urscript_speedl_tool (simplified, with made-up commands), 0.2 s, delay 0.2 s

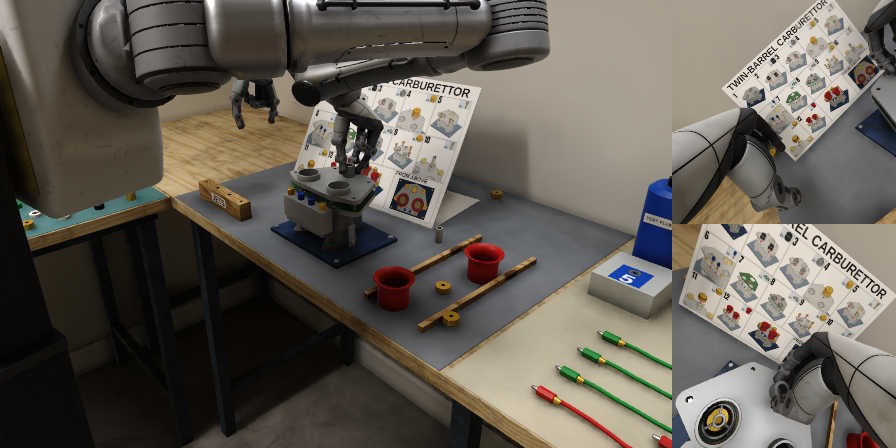R 20 397 1050, -16 98 -12, 70 20 68, 16, tips 16 34 134, 26 66 135, 6 66 135, -11 46 60. L -182 354 1232, 0 100 0, -83 0 -56, 36, tips 13 -15 134, 16 -87 135, 7 -47 80, -11 -43 71. Base. Camera 537, -1 45 89, 100 2 0

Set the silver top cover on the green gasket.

right: speedl(in_tool([0.001, -0.001, 0.006, 0.00, 0.00, 0.00]), a=5)
right: rq_move(252)
right: set_thumb([0.000, 0.000, 0.000])
right: set_index([0.000, 0.000, 0.000])
right: set_middle([0.000, 0.000, 0.000])
right: set_ring([0.000, 0.000, 0.000])
left: speedl(in_tool([0.000, 0.000, 0.000, 0.00, 0.00, 0.00]), a=5)
left: rq_move(165)
left: set_thumb([0.000, 0.000, 0.000])
left: set_index([0.000, 0.000, 0.000])
left: set_middle([0.000, 0.000, 0.000])
left: set_ring([0.000, 0.000, 0.000])
set_base([0.000, 0.000, 0.00])
